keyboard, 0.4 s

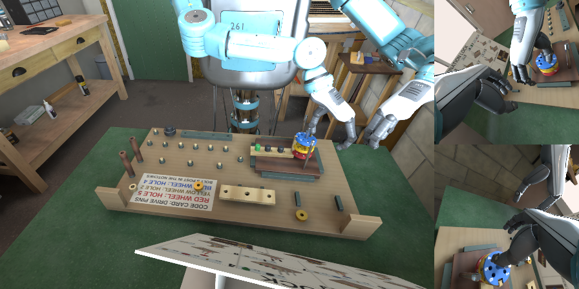R 285 380 450, -1 100 1, 67 2 -75, 64, tips 15 7 124, 24 86 126, 6 86 125. L 363 334 386, 0 100 0, 85 0 53, 28, tips 15 -25 125, 24 -68 126, 6 -68 125. Base. Camera 1306, -2 66 75, 100 3 0

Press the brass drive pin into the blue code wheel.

R> a1 r8 s1 L> x1
